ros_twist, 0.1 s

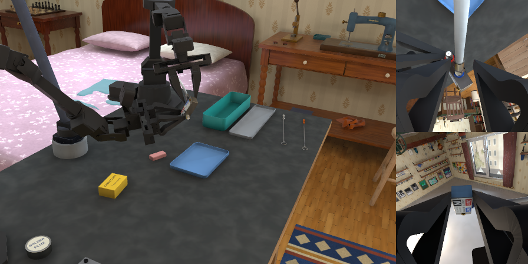R 350 3 983, 84 52 15, -54 82 20, 24. L 362 39 1017, 37 -32 -87, 84 51 17, 26. Camera 676 -846 1373, -28 86 -43, 94 33 4

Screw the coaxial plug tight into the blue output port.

right_twist: {linear: {x: 0.000, y: 0.000, z: 0.000}, angular: {x: 0.00, y: 0.00, z: 0.00}}
right_gripper: {position: 0.014}
left_twist: {linear: {x: 0.013, y: 0.001, z: 0.018}, angular: {x: -1.21, y: 1.73, z: 0.46}}
left_gripper: {position: 0.026}
